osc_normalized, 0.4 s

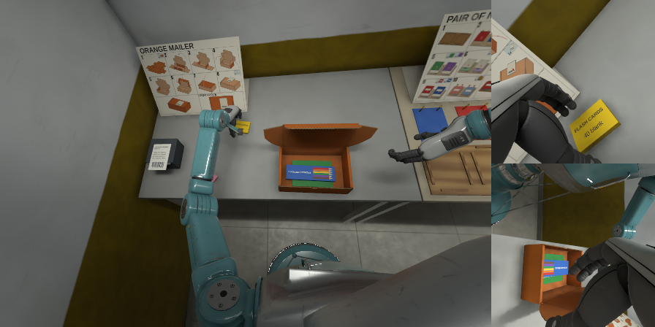R 459 -199 1046, 47 25 -85, -60 80 -9, 66, tips 15 7 124, 21 87 125, 4 87 125. L 651 324 882, 1 0 -100, -98 17 -1, 75, tips 15 -2 124, 21 -92 126, 4 -92 125. Base. Camera 166 145 1648, 37 16 -91, 5 -99 -15

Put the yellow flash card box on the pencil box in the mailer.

[0.000, 0.000, 0.000, 0.000, 0.000, 0.000, -0.37, 0.000, 0.000, 0.000, 0.000, 0.000, 0.000, 0.000, 0.000, 0.000, 0.118, -0.035, -0.176, 0.000, 0.000, 0.000, -0.57, 0.000, 0.000, 0.000, 0.000, 0.000, 0.000, 0.000, 0.000, 0.000, 0.000, 0.000, 0.000]
